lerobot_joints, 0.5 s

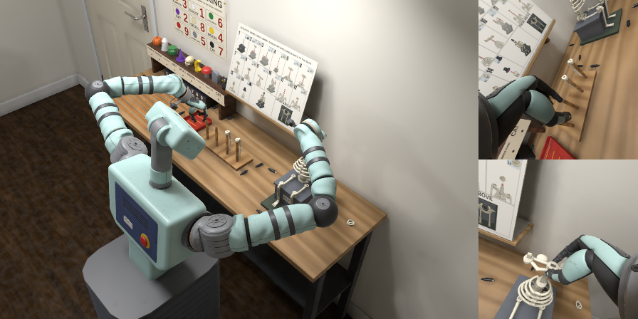R joints 95 57 -62 93 92 -81 101, 627 -109 287, 8 37 -92, 98 -18 1, 7, tips 13 25 104, 13 51 106, 5 38 54. L joints 71 103 -66 108 128 -52 -5, 488 374 192, 0 -1 -100, -82 58 0, 13, tips 12 -21 104, 13 -58 106, 5 -36 62. Torso joints 213. Base. Camera -436 -876 1409, 50 54 -68, 74 -67 1
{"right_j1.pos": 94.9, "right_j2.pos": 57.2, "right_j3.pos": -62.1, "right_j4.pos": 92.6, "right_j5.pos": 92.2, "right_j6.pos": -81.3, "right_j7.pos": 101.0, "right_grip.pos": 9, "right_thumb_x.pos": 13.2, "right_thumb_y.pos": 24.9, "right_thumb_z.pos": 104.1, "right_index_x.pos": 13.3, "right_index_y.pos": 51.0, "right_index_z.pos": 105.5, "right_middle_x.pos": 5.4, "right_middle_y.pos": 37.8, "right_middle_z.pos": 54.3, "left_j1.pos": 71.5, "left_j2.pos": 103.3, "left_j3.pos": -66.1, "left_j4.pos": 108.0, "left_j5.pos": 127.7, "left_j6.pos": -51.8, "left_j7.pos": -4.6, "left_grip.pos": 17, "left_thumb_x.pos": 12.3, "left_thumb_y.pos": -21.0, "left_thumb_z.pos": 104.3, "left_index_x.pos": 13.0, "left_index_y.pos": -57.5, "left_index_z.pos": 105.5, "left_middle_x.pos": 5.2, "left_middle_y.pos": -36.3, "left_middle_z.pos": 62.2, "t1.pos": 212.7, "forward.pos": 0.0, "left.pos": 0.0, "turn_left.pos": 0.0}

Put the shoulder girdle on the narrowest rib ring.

{"right_j1.pos": 93.7, "right_j2.pos": 57.3, "right_j3.pos": -62.5, "right_j4.pos": 94.6, "right_j5.pos": 89.9, "right_j6.pos": -80.4, "right_j7.pos": 102.6, "right_grip.pos": 0, "right_thumb_x.pos": 13.0, "right_thumb_y.pos": 30.7, "right_thumb_z.pos": 103.2, "right_index_x.pos": 14.2, "right_index_y.pos": 44.7, "right_index_z.pos": 103.7, "right_middle_x.pos": 5.3, "right_middle_y.pos": 37.8, "right_middle_z.pos": 54.2, "left_j1.pos": 71.5, "left_j2.pos": 103.3, "left_j3.pos": -66.1, "left_j4.pos": 108.0, "left_j5.pos": 127.7, "left_j6.pos": -51.8, "left_j7.pos": -4.6, "left_grip.pos": 17, "left_thumb_x.pos": 12.5, "left_thumb_y.pos": -20.3, "left_thumb_z.pos": 104.4, "left_index_x.pos": 12.9, "left_index_y.pos": -57.4, "left_index_z.pos": 105.5, "left_middle_x.pos": 4.8, "left_middle_y.pos": -36.6, "left_middle_z.pos": 62.2, "t1.pos": 212.8, "forward.pos": 0.0, "left.pos": -0.1, "turn_left.pos": 0.0}
